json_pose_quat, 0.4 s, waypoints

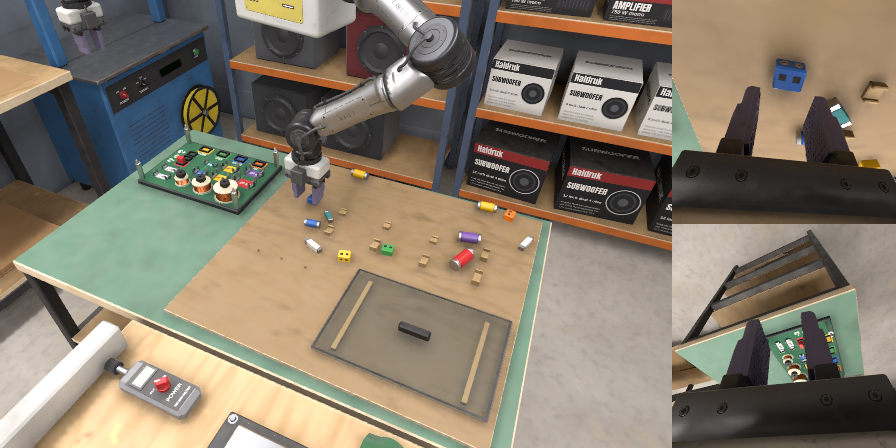R 420 -360 283, 0 0 -100, -100 0 0, 32. L 345 316 51, 0 0 -100, -14 99 0, 42. Base. Camera 1029 918 744, -60 -46 -66, -60 80 0
{"right": {"position": [0.420, -0.360, 0.283], "rotation": [0.001, -0.707, 0.707, -0.001], "gripper": 0.032}, "left": {"position": [0.345, 0.316, 0.051], "rotation": [0.000, -0.070, 0.998, -0.002], "gripper": 0.042}, "base": [0.000, 0.000, 0.000]}

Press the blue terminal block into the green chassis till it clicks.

{"left": {"position": [0.344, 0.317, 0.038], "rotation": [0.000, -0.070, 0.998, -0.001]}}
